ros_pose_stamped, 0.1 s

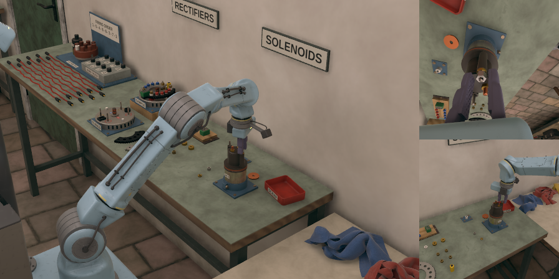R 647 51 164, 0 0 -100, -87 -49 0, 22. Camera -399 -1164 1080, 53 70 -48, 79 -61 -1
pose: {position: {x: 0.6474, y: 0.0510, z: 0.1639}, orientation: {x: 0.862, y: -0.507, z: 0.000, w: 0.002}}
gripper: {position: 0.0222}

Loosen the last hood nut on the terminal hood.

pose: {position: {x: 0.6461, y: 0.0558, z: 0.1639}, orientation: {x: 0.729, y: -0.685, z: 0.000, w: 0.002}}
